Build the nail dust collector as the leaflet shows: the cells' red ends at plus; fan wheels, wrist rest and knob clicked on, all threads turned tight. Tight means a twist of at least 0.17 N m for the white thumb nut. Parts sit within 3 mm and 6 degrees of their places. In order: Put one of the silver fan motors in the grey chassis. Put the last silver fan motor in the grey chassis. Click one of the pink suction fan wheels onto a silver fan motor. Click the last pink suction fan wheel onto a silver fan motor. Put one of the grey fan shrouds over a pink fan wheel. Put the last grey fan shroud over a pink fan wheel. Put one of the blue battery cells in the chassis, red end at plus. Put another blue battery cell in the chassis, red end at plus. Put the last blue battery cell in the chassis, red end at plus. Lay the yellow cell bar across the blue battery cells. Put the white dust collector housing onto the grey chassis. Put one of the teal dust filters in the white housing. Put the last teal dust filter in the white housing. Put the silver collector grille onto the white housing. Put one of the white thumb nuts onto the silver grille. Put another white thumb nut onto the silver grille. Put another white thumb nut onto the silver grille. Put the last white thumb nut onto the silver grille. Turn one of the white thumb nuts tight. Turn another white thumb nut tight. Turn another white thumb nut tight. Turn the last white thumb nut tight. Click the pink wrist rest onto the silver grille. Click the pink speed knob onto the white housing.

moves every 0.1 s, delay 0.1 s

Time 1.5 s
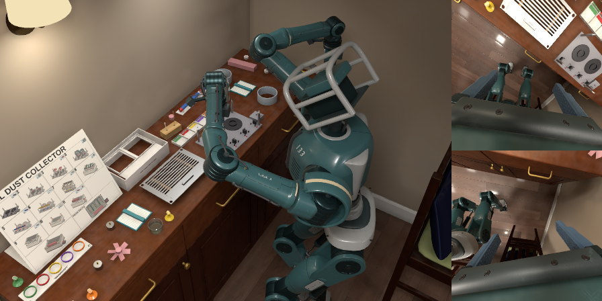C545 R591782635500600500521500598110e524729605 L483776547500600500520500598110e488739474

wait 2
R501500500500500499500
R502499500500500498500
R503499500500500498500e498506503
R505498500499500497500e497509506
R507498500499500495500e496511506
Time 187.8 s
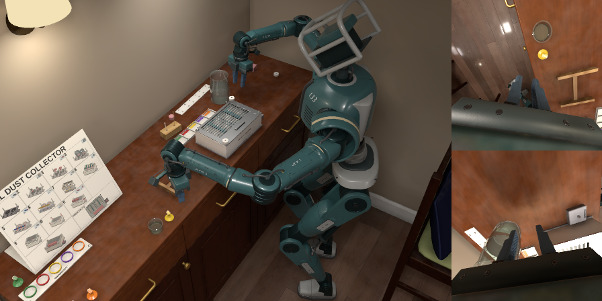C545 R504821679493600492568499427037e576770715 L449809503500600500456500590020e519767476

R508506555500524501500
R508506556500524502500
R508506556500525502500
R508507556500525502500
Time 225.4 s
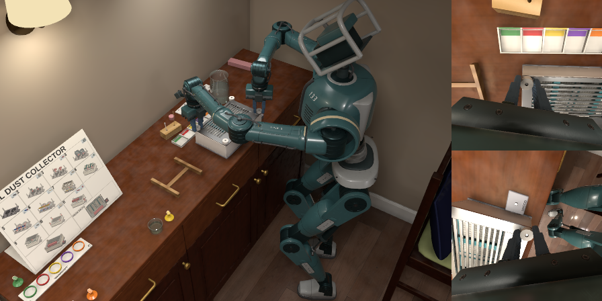C545 R525825632501600501598500479024e551771703 L459825609500600501581499559024e503772547

R499500499500555500500 L500500500499555501500e500496500
R499500499500555500500 L500500500499555501500
R499500499500555500500 L500500499499555501500
R499500499500555500500 L500500499500555501500
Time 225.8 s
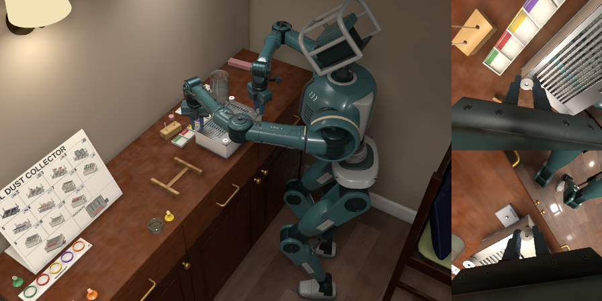C545 R525825632501600502551501414024e551770703 L459825609500600501598500479024e503771547

R499500500500555500500e500498500 L500500500500554500500
R499500500500555500500 L500500500500555501500
R498500500500555500500 L500500500500555501500e499497499
R499500500500555500500 L499500500499555500500
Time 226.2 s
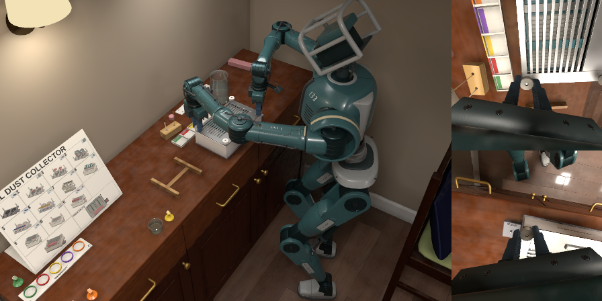C545 R525825632501600501472502404024e551770703 L459825609500600501551501414024e503771547

R499500500500555501500 L499500500500555500500
R499500500500555500500 L499500500500555500500
R499500500500555500500e500498500 L499500500500555501500e499498499
R499500501500552500500 L499500500500551501500
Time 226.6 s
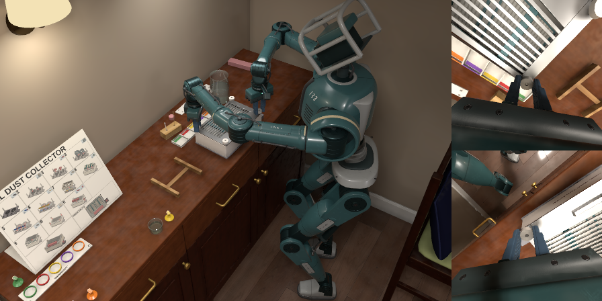C545 R525825632501600501406501466024e551771703 L459825609500600501462501408024e503771547

R499500501500532500500 L499500500500532500500
hold
R499500501500502500500
hold
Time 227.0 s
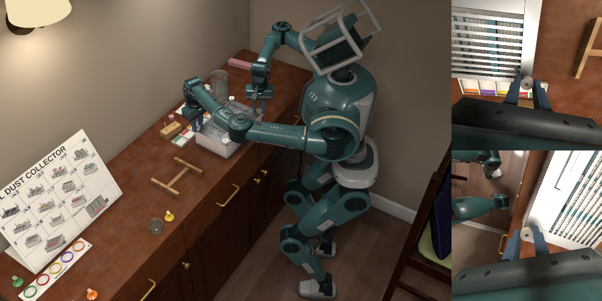C545 R525825632501600501400501504024e551771703 L459825609500600501430501429024e503771547

hold
R500500501500498500510 L500500500500499501510
R500500501500494500507 L500500500500494501508
R500500501500475500500 L500500500500475500500
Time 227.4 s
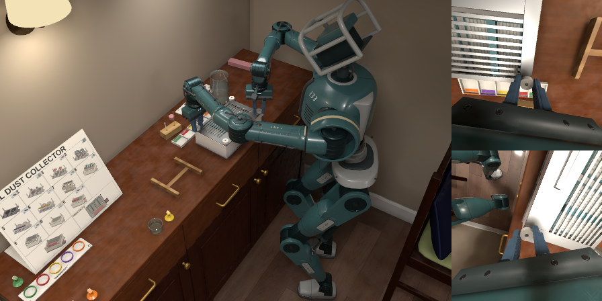C545 R525825632501600501400501503028e551771703 L459825609499600501431500428031e502771546

R500500500500455500500 L500500500500456499500
R500500499500447500500 L500500500500447499500e501499501
R500500499500446500500e499496500 L500501500500446500500
R500500500500445500500 L500500500500445500500
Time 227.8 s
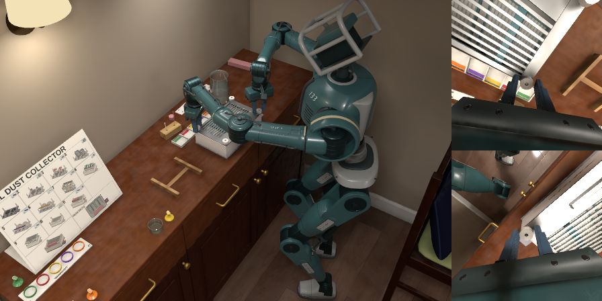C545 R525825632501600501413501450031e551771703 L459825609500600500478500402032e503771547

R500500500500445500500 L500500500500445500500
R500500500500445500500 L500500500500445500500e500497500
R500500500500445500500 L500500500501445500500
R500500500500445500500 L500499500501445500500
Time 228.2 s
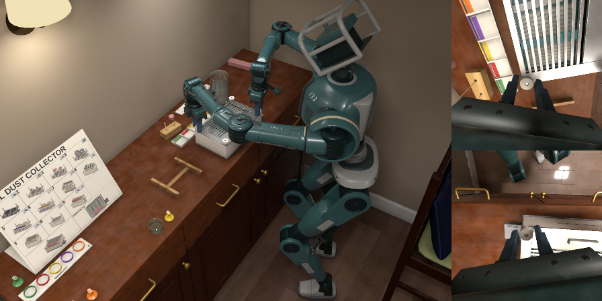C545 R525825632501600501477502403031e550770703 L459825609500600500557500418032e503771547

R500500500500445500500 L500500500500445500500
R500500500500445500500e500496501 L500500500500445500500
R500500500500445500500 L501501500500445499500
R500500500499445500500 L500500500500445499500e501499501
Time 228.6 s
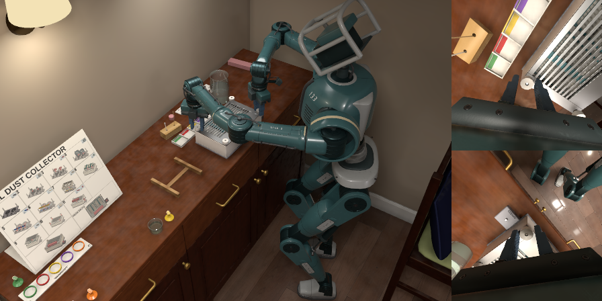C545 R525825632501600502556501417031e550770702 L459825609499600500599501486032e502771546

R500500500499445500500 L500500500500445500500
R500500500500445500500 L500499500500445500500
R500500500500445500500e500498500 L500500500501445500500
R500500500500445500500 L500501500501445500500
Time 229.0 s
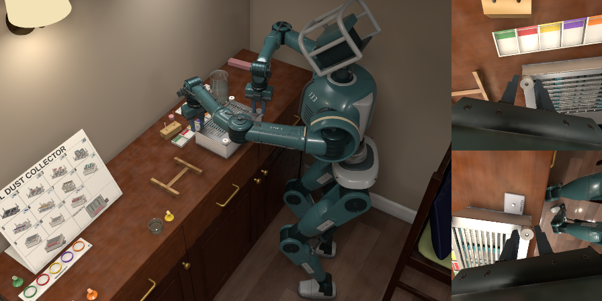C545 R525825632501600501599499486031e550771703 L459825609500600500577500564032e503771547

R500500500500445500500 L500500500500445500500
R500500500500445500500 L500500500500445500500e500499500
R500500500500445500500 L500500501500445500500
R500500500500445500500e501499502 L500500500501445500500
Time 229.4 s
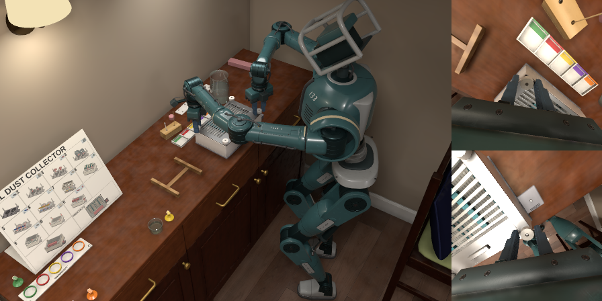C545 R525825632501600501578498563031e550770702 L459825609500600500506500600032e503772547

R500500500500445500500 L500500500501445500500
R500500500500446500500 L500500500500445500500
R500500500500445500500e500498500 L500500500500445500500e500500501
R500500500500445500500 L500500500501446500500
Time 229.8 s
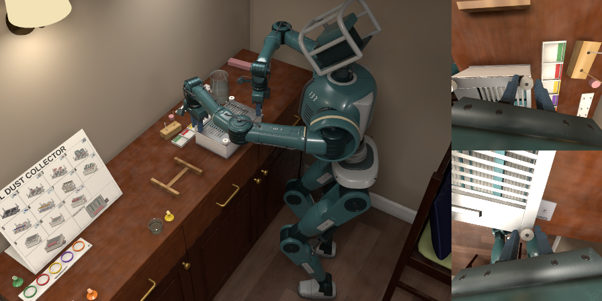C545 R525825632501600501507499600031e551770703 L459825609500600500430499572032e503772547

R500500500500445500500 L500500500501445500500
R500500500500445500500 L500500500500445500500e500498501
R500500501500449500469 L500500500500449500469
R500500500500469500500 L500499500500469500500
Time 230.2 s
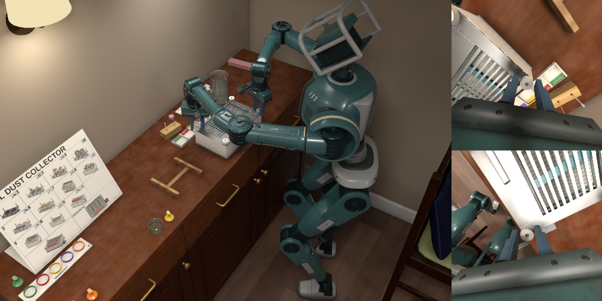C545 R525825632501600501431500572031e551770703 L459825609500600500400500498032e503772547

R500500500500494500500 L500500500500494500500
R500500500500523500500e500498500 L500500500500523500500
R500500500500544500500 L500500500500544500500
R500500500500553500500 L500500500500553500500
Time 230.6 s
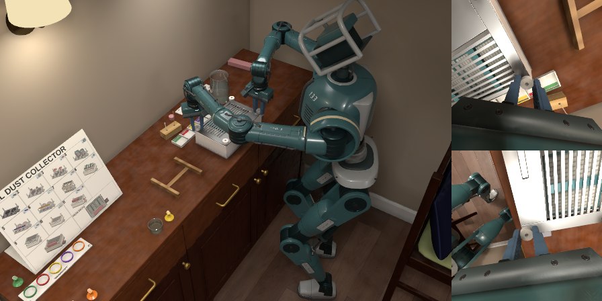C545 R525825632501600501422500563022e551770703 L459825609500600500401500485024e503772547

R500500500500555500500e499498499 L500500500500555500500
R500500500500556500500 L500500500500555500500
R500500500500555500500 L500500500499555500500e501497500
R500500500500555500500 L500500500499555500500
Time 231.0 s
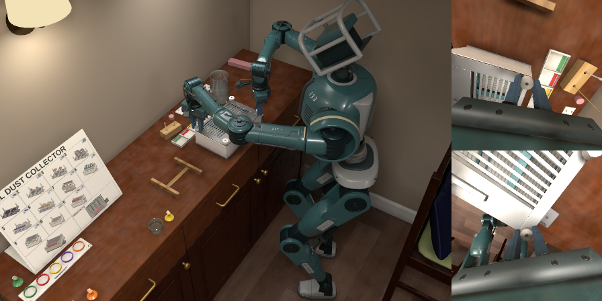C545 R525825632501600501503499600022e551770703 L459825609500600501428499569024e503772546

R500500500500555500500 L500500500499555500500
R500500500500555500500 L500500500500555500500
R500500500500554500500 L500500500500555500500e500496499
R500500499500554500500e499497500 L500500500499555501500
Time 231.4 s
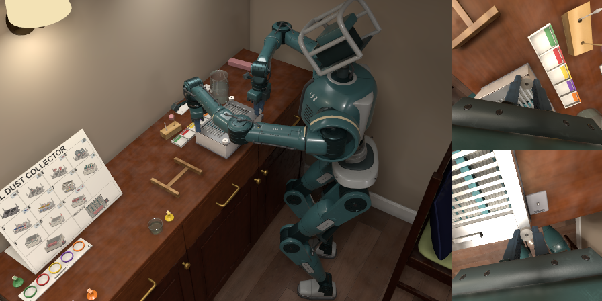C545 R525825632501600501568499573022e551771703 L459825609500600501492499600024e503772546

R500500499500555500500 L500500500499555501500
R500500499500555500500 L500500500499554500500
R500500500500555500500 L500500500499554500500
R500500500500555500500 L500500500500555500500
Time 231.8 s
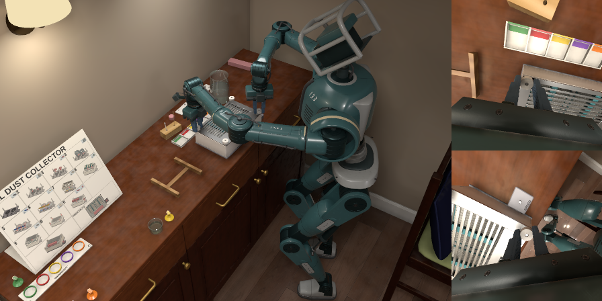C545 R525825632501600501600499500022e551770703 L459825609500600501567499574024e503771546

R500500499500555500500e500499501 L500500500500555501500
R499500499500555500500 L500500500500555501500
R499500500500555500500 L500500500500555501500e499498500
R499500500500555500500 L500500500500555501500
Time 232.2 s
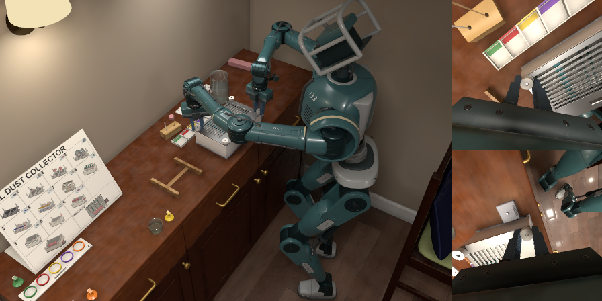C545 R525825632501600501560500420022e551770703 L459825609500600501600500491024e503771547

R499500500500555500500 L500500500500555501500
R499500500500555500500 L500500500500556501500e499497499
R499500500500554500500e500499500 L500500500500555501500
R499500500500555500500 L500500500500555501500
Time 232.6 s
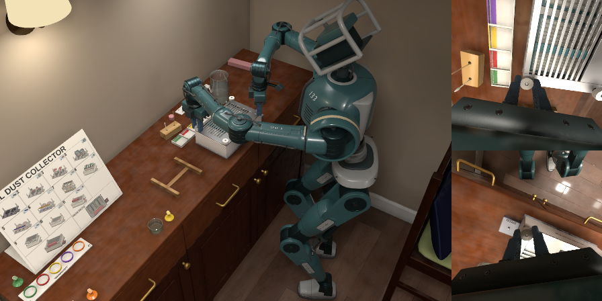C545 R525826632501600501482501402022e551771703 L459825609500600501560500420024e503770547

R499500500500555500500 L500500500500555501500
R499500500500555500500 L500500500500555501500
R499500500500555500500e499498499 L500500500500555500500
R499500500500555500500 L500500500499555500500e501499500
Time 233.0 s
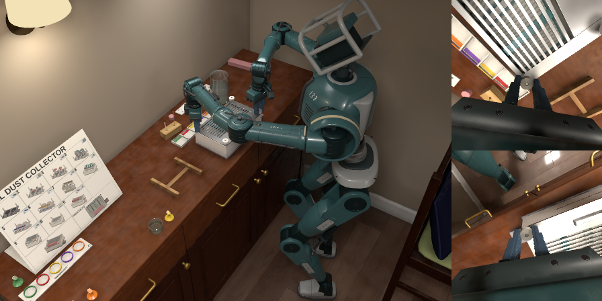C545 R525826632501600501415501447022e551771703 L459825609500600501482501402024e502771546

R500500500500551500500 L500500500499551500500
R500500500500532500500 L500500500499531500500
R500500500500512500500 L500500500500512501500
hold
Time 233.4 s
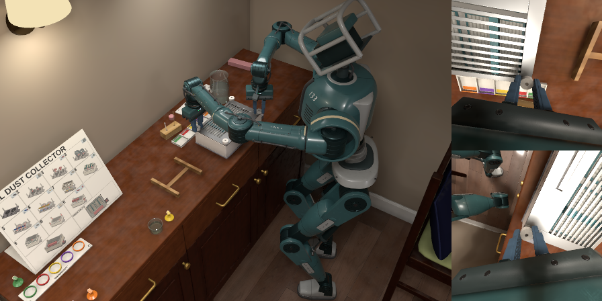C545 R525826632501600501400501502022e551770703 L459825609500600501432501427024e503771547

hold
R500500500500499500510 L500500500500498500510
R499500500500495500509 L500500500500494500507
R499500500500477500500 L500500500500476500500
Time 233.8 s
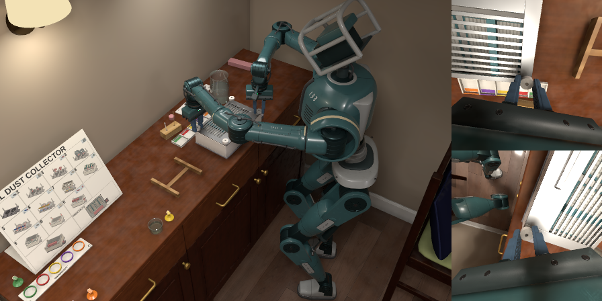C545 R525826632501600501400501502026e551770703 L459825609500600501431501427029e502771546

R500500500500458500500 L500500500500456500500e500499500
R501500500500450500500 L500500500500447500500
R501500500500448500500 L500500500500446500500
R500500500500447500500 L500500500500445499500e501500501
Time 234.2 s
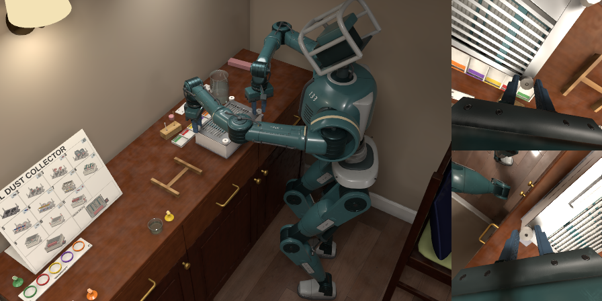C545 R525826632501600501412501453031e551771703 L459825609499600501478501402031e502771546

R500500500500448500500 L500500499500445499500
R500500500500448500500 L500500500500446500500
R500500500500448500500e500497500 L500501500500446500500e500498499
R499500500500448501500 L500500500500445500500
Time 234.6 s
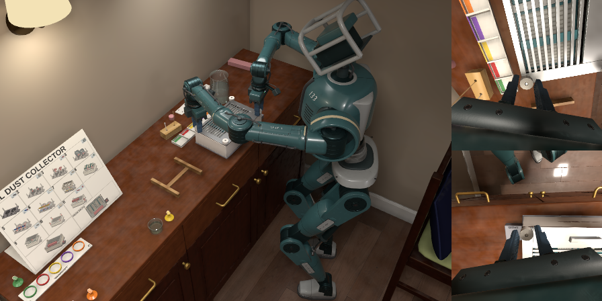C545 R525826632501600501471501404031e551771703 L459825609500600500556500417031e503771547

R500500500500449500500 L500499500500446500500
R500500500500448500500 L500500500500445500500
R500500500500448500500 L500500500501446500500
R500500500500448500500e500497500 L500500500501446500500e499499499
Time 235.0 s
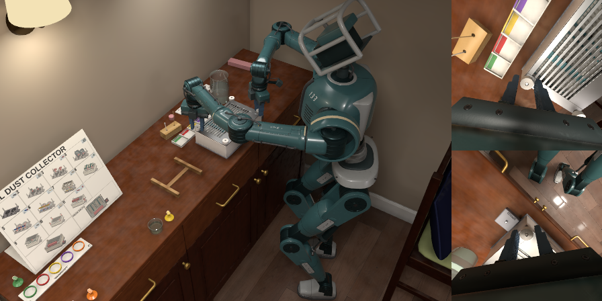C545 R524826632501600501547501412031e551771703 L459825609500600500599500486031e503771547

R500500500500447500500 L500500500500445500500
R500500500500448500500 L500500500500445500500
R500500500500449500500 L500501500501446499500
R500500500500448500500 L500500500501445499500e500499499
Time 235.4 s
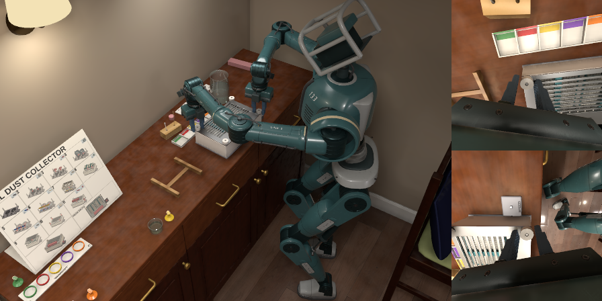C545 R525826632501600501596500471031e551770703 L459825609499600500578500562031e503771547

R500500500500448500500 L500499500500445500500
R500500500500448500500e500497501 L500499500500446500500
R500500500500448500500 L500501500500446500500
R500500500500448500500 L499500500500445500500
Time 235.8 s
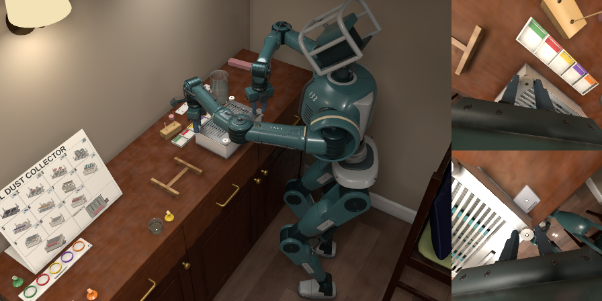C545 R525826632501600501589499546031e551770703 L459825609500600501508499600031e503772547

R500500500500448499500 L500500501501445500500e500500499
R500500500500448500500 L501500500501446500500
R500500500500447500500 L500500499500445500500
R500500500500448500500 L500500500500446500500e500500501
